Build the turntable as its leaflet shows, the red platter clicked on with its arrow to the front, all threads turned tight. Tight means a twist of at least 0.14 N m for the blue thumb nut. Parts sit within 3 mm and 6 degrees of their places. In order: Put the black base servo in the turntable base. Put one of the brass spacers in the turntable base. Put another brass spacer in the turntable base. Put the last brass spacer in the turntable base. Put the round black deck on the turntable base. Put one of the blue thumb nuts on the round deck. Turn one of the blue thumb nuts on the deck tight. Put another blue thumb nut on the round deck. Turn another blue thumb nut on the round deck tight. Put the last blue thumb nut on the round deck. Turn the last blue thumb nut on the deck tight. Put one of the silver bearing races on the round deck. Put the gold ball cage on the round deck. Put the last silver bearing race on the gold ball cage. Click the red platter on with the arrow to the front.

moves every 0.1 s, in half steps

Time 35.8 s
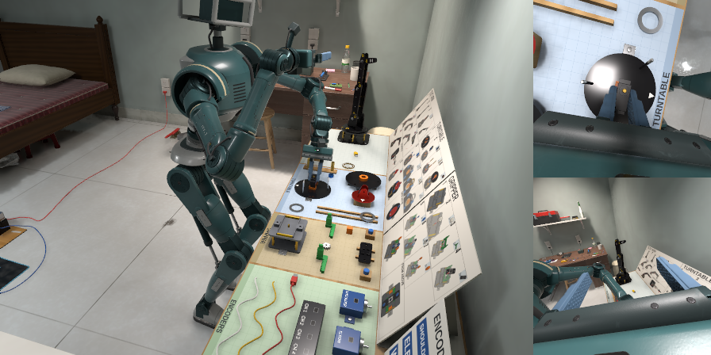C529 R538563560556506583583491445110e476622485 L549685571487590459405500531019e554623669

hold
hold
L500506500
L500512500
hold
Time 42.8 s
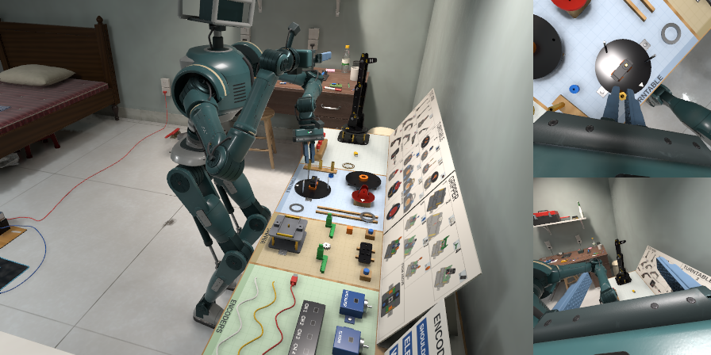C529 R538563560556506583583491445110e476622485 L546671583509592463402500478011e555617678

L500514500
L500514500
L500510500
L500506500
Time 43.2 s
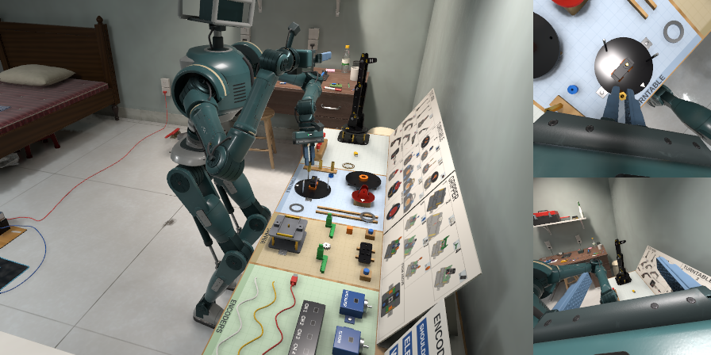C529 R538563560556506583583491445110e476622485 L546674583509592463402500478011e555619678

hold
hold
hold
L500516500
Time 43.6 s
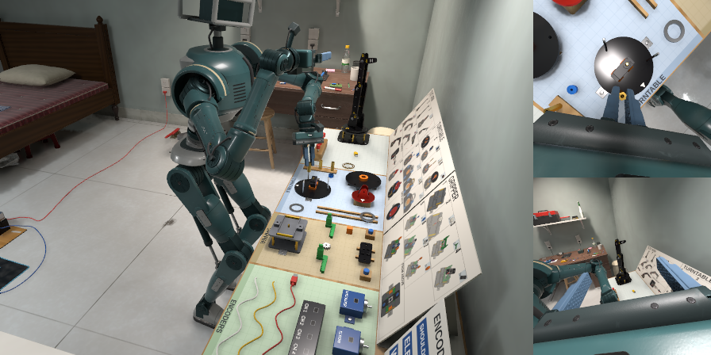C529 R538563560556506583583491445110e476622485 L546675583509592463402500478011e554619678

L500534500
L500542500
L499538502
L500530500
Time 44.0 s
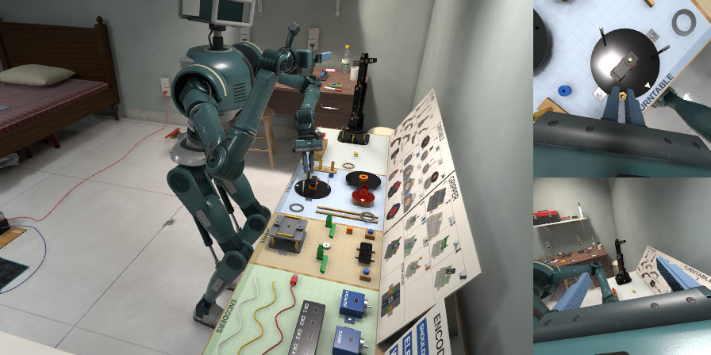C529 R538563560556506583583491445110e476622485 L546683583509592463402500478011e553623678

L500518500
L500508500
hold
hold
L500502500500500500511
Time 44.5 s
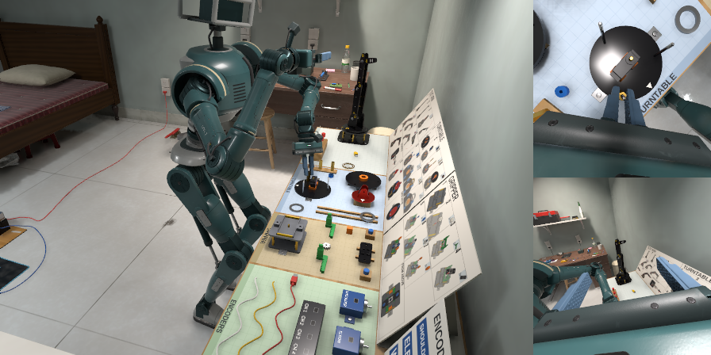C529 R538563560556506583583491445110e476622485 L546685583509592463402500478011e552624678

hold
hold
hold
L498488499
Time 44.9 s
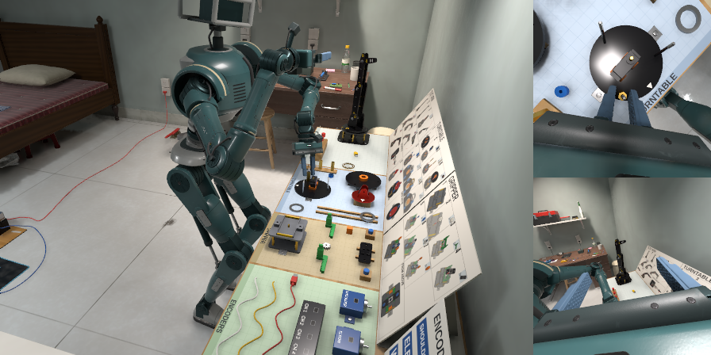C529 R538563560556506583583491445110e476622485 L546685583509592463402500478022e552624678

L498468499e509478501
L502454501500496500500
L502454501500488500500
L506458506500478500506
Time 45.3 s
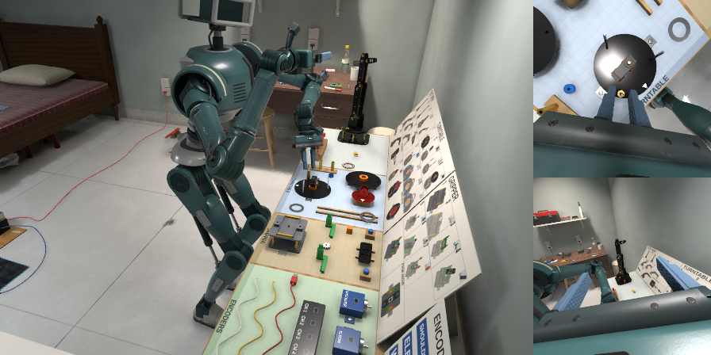C529 R538563560556506583583491445110e476622485 L546676583510592463403500474022e554620678

L513468517500470500500
L517480526500466500500
L519492532500466500500
L522498534498464499500
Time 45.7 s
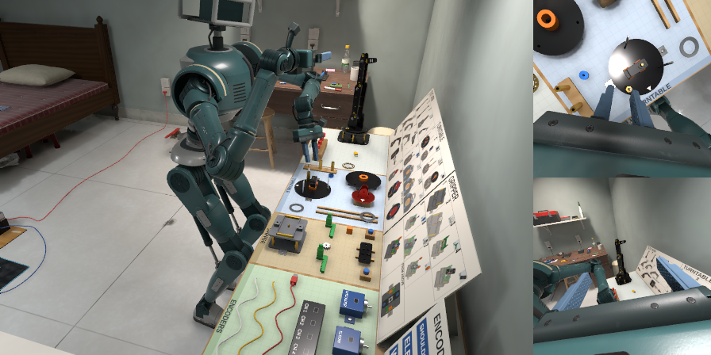C529 R538563560556506583583491445110e476622485 L549672588519592466412500452028e554619681

L524500539498464499500
L524500542500466500500
L526500543500466500500
L525500540501466498500
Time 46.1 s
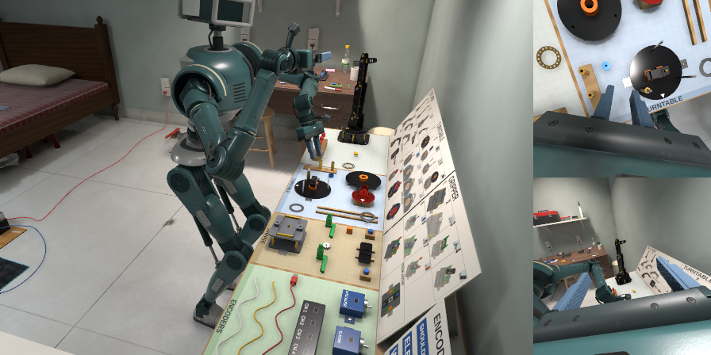C529 R538563560556506583583491445110e476622485 L555671597528592472429500430028e551620687

L524500542500464500500e492496521
L521502540500464500500e493496519
L518504533500466500500
L515512527501466498500
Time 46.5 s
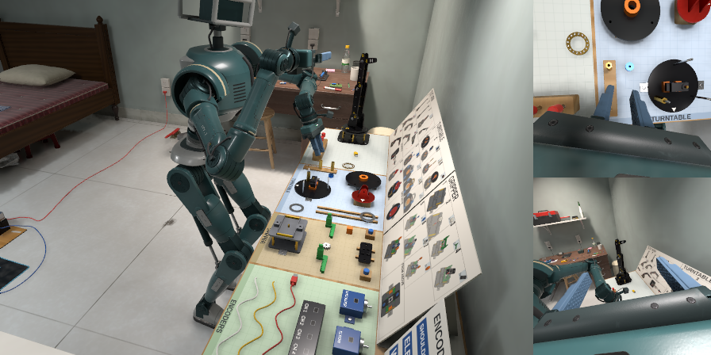C529 R538563560556506583583491445110e476622485 L559672605535592480450500414028e550620691

L515522522501468498500
L509526517500474500500
L504522509500482500500
L501512503500490500500
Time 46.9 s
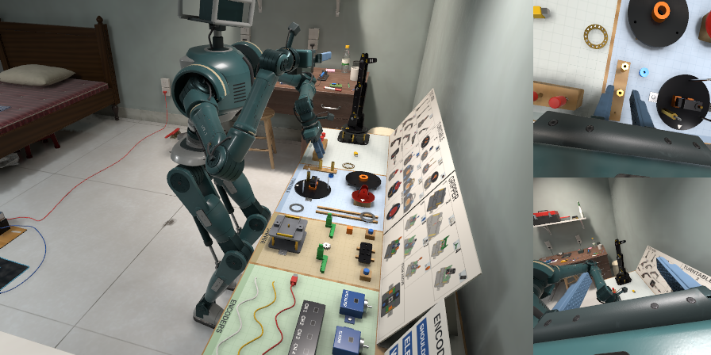C529 R539563560556506583583491445110e476622485 L561676609538591487468500405028e549623691

hold
hold
L502520501
L503536502
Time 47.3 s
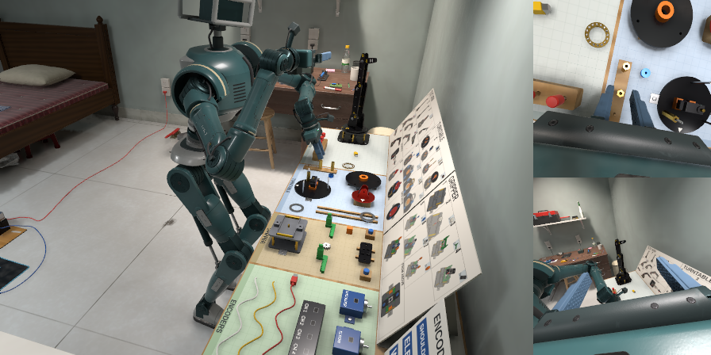C529 R538563560556506583583491445110e476622485 L562679609539591488470500405028e548624691

L502536501
L502526501
L500514500
hold
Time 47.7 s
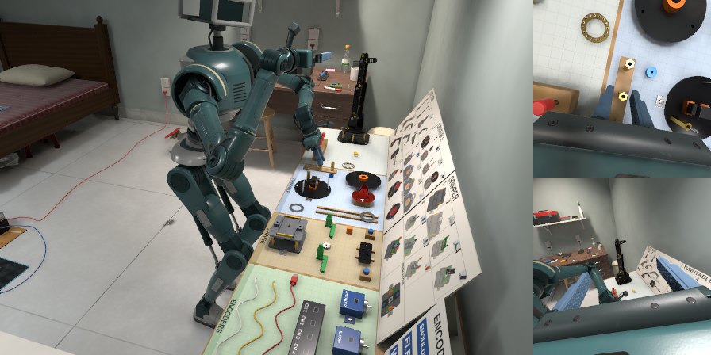C529 R538563560556506583583491445110e476622485 L562684609539591488470500405028e547627691

hold
L500500500501500498472
hold
hold
